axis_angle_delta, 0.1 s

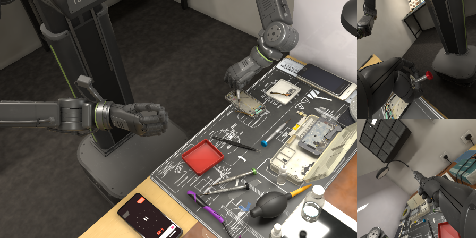R 506 -122 230, 25 97 0, 97 -25 0, 0, tips 54 81 67, 19 49 74, 4 50 78, -10 47 74, -25 43 64. L 446 176 15, -12 -1 -99, 48 87 -7, 0, tips 14 -27 90, 19 -43 92, 6 -37 53, -8 -35 47, -18 -35 43. Base. Camera 937 -415 763, -53 39 -75, 69 72 -11

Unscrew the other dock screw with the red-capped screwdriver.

right position: 0.0 0.0 0.0; thumb: 0.0 0.0 0.0; index: 0.0 0.0 0.0; middle: 0.0 0.0 0.0; ring: 0.0 0.0 -0.1; little: 0.0 -0.1 0.0
left position: 1.6 -0.8 3.0; gripper: 0.0; thumb: 0.1 -0.6 -0.2; index: -0.2 0.7 -0.4; middle: 0.0 0.0 0.0; ring: 0.0 0.0 0.0; little: 0.0 0.1 0.0
base: 0.0 0.0 0.0
